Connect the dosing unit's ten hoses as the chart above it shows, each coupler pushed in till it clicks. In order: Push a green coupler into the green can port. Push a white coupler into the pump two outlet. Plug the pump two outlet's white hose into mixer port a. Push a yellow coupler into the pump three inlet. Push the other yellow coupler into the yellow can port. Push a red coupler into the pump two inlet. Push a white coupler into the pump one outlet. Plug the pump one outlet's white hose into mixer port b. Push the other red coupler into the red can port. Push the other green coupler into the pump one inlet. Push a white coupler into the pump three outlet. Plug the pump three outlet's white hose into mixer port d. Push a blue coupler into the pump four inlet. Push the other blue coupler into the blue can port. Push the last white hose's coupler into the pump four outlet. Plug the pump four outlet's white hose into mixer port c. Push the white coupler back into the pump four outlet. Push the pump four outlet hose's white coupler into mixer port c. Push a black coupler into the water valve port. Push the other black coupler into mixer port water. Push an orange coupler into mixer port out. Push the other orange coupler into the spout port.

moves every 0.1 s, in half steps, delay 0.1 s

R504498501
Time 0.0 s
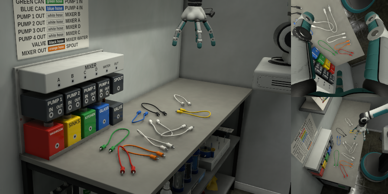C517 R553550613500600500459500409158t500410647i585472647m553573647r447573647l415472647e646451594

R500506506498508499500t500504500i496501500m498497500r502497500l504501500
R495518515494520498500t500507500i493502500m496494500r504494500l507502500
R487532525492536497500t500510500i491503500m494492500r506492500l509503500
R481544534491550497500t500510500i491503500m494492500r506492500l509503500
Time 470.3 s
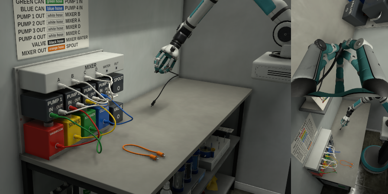C517 R523597697445580477454494589012t500485643i521494645m507510642r492513643l485495643e615477671

R464448442482562508500t500513492
R460466434476560508500
R452476423478556507500r512483486
R443482411486546503500
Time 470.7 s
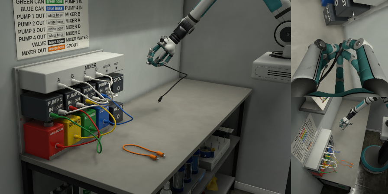C517 R513587684434575495500506600012t500485643i521494645m507510642r492513643l485495643e619468658

R437490405503526499500
R433498403518508496500
R429502404527500497500
R426502405528498500500t500511493i477507485m490487489r510485488l518506488
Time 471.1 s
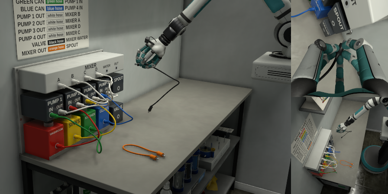C517 R498587663435575510517501599012t500486643i521494645m507510642r492513643l485495643e614469645

R426502405518510502500t500509494i479506487m492489491r509487490l516505490
R430502406505526504500t500511493i476507485m491487489r510485488l518506488
R440502419486540508500t500513492i474507483m489484487r512483486l521507486
R451502435473550509500
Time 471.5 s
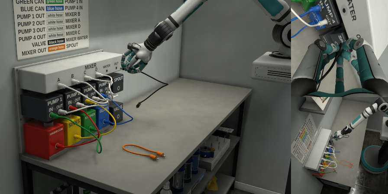C517 R482588643437573525530492595012t500485643i521494645m507510642r492513643l485495643e603477632

R464500453467550509500m489485487
R475500463468542507500
R479498469475532506500
R481498470483522505500
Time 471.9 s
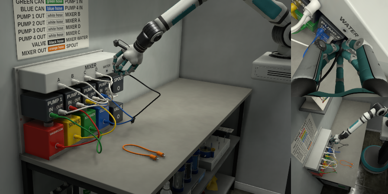C517 R473589633442576529560516578012t500485643i521494645m507510642r492513643l485495643e596485625

R490498481492512504500
Rt500510494i477507485m491487490r510485489l518506488
Rt500507496i482505489m494491493r507489492l513505492
hold
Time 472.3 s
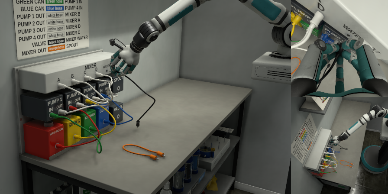C517 R471589629443577530566521572012t500485643i521494645m508510642r492513643l485495643e594488623

R502498501
R502498501m493491493
hold
hold
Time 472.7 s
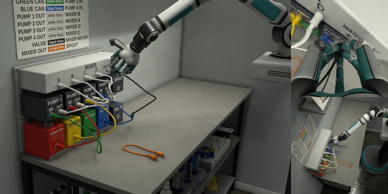C517 R471589629443577530566521572013t500485643i521494645m508510642r492513643l485495643e594488623

hold
hold
R501498503
R499496504501500498500
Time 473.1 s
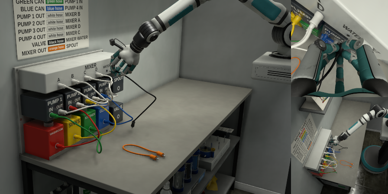C517 R471589629443577530566521572013t500485643i521494645m508510642r492513643l485495643e594488623

R499496504
R499496504
R498496506
R498496506
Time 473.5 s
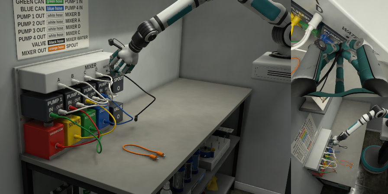C517 R470589630444577530566520572013t500485643i521494645m508510642r492513643l485495643e593489624

R499498504
R499498504
R498498506
R495498507
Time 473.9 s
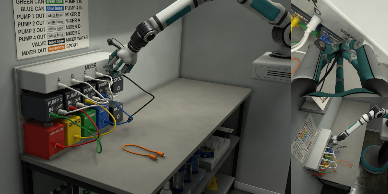C517 R469589631444577530566520572013t500485643i521494645m508510642r492513643l485495643e592490624

R493496506
R493496506l514504492
hold
Rt500511494i479506488m491488491r509486490l516506490
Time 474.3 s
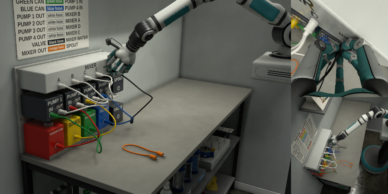C517 R467589632444577530566520572013t500485643i521494645m507510642r492513643l485495643e591491624

R501496503t500513493i476507486m490486489r511484488l519507488
Rt500514491i474508483m488484487r512482486l521507486
R501498503
hold
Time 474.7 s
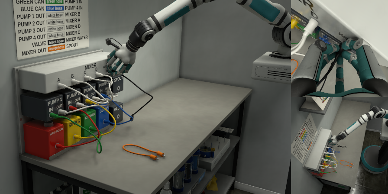C517 R467589632444577530566520572012t500486643i520494645m507510642r492513643l485495643e591492624

Rm489483486
hold
hold
hold
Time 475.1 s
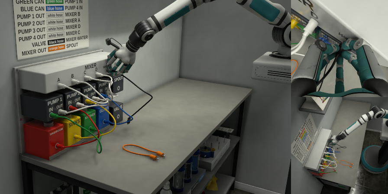C517 R467589632444577530566520572012t500486643i520494645m507510642r492513643l485495643e591492625

hold
hold
hold
hold
